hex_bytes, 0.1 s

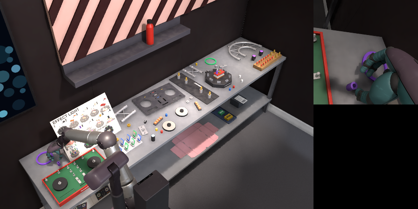R -648 1513 1186, -1 100 0, -100 -1 -3, 32, tips 15 23 124, 24 70 125, 6 70 125, -10 40 66, -21 39 60. Base. Camera 1588, -1 67 75, 100 1 0

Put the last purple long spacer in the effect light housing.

7FA7F986B8028007F1AB4800800800800800800800800800800800800800800800800800800
